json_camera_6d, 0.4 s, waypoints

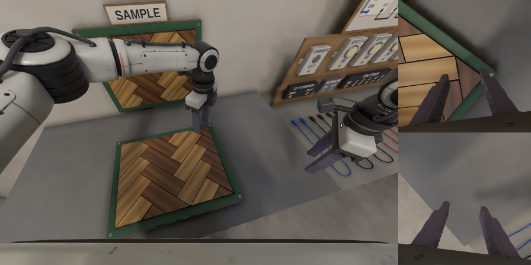R 345 86 436, 0 62 78, 50 -68 54, 54. L 8 -31 567, -2 63 78, 50 -67 55, 55. Base. Head 0 52. Camera 498, 0 -62 -78
{"right": {"position": [0.345, 0.086, 0.436], "rotation": [-0.864, -0.395, 0.314, 0.504, -0.675, 0.538], "gripper": 0.054}, "left": {"position": [0.008, -0.031, 0.567], "rotation": [-0.865, -0.399, 0.304, 0.501, -0.665, 0.554], "gripper": 0.055}, "base": [0.000, 0.000, 0.000], "head": [0.001, 0.900]}

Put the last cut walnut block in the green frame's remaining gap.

{"right": {"position": [0.345, 0.086, 0.436], "rotation": [-0.863, -0.394, 0.315, 0.504, -0.676, 0.537], "gripper": 0.054}, "left": {"position": [-0.118, 0.009, 0.519], "rotation": [-0.866, -0.393, 0.310, 0.500, -0.677, 0.540], "gripper": 0.055}, "base": [0.000, 0.000, 0.000], "head": [-0.001, 0.899]}
